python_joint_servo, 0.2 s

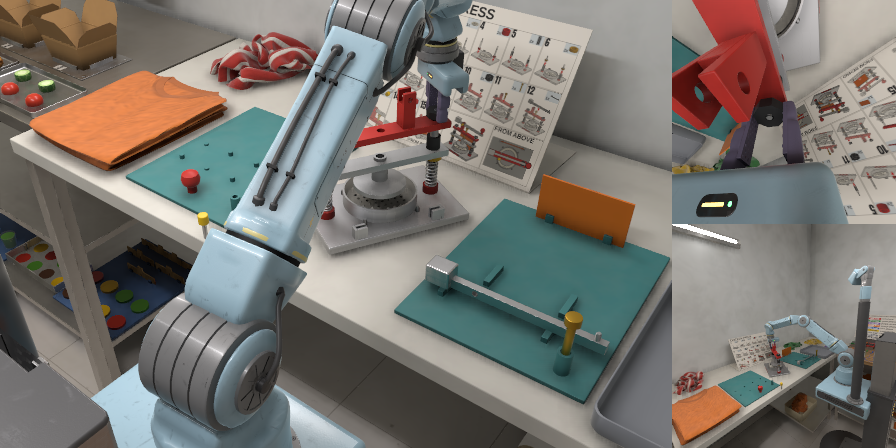R joints -5 50 16 59 -38 87 26, 696 140 1029, 0 0 -100, 53 85 -1, 29. Torso joints 533. Base. Camera -248 -421 1580, 62 51 -59, 63 -78 -2
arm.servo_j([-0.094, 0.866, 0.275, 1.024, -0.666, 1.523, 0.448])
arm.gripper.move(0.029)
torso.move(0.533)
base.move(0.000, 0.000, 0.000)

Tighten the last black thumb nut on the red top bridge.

arm.servo_j([-0.131, 0.866, 0.166, 1.008, -0.583, 1.519, 0.879])
arm.gripper.move(0.001)
